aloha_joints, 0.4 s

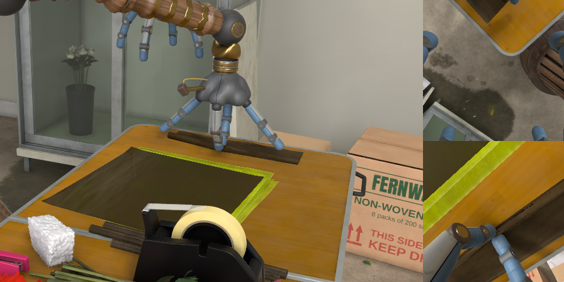R joints -11 53 -70 39 51 -73 -41, 720 134 22, 0 -1 -100, 0 100 -1, 1, tips 0 -9 178, 146 0 158, -1 12 179, -146 0 158. L joints -68 38 95 125 -43 -114 41, 503 275 209, 0 0 -100, 0 -100 0, 195, tips 0 110 179, 110 0 179, 0 -110 179, -110 0 179. Torso joints 428. Camera 1036 -1175 525, -23 91 -35, 96 27 6
[-1.192, 0.672, 1.658, 2.186, -0.745, -1.988, 0.721, 1.00, 0.000, 0.110, 0.179, 0.110, 0.000, 0.179, 0.000, -0.110, 0.179, -0.110, 0.000, 0.179, -0.186, 0.933, -1.218, 0.679, 0.896, -1.277, -0.716, 0.00, 0.000, -0.009, 0.178, 0.146, 0.000, 0.158, -0.001, 0.012, 0.179, -0.146, 0.000, 0.158, 0.428]

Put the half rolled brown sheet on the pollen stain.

[-1.193, 0.672, 1.658, 2.186, -0.745, -1.988, 0.721, 1.00, 0.000, 0.110, 0.179, 0.110, 0.000, 0.179, 0.000, -0.110, 0.179, -0.110, 0.000, 0.179, -0.187, 0.934, -1.218, 0.678, 0.897, -1.277, -0.716, 0.14, 0.000, -0.024, 0.179, 0.146, 0.000, 0.158, 0.000, 0.023, 0.178, -0.146, 0.000, 0.158, 0.428]
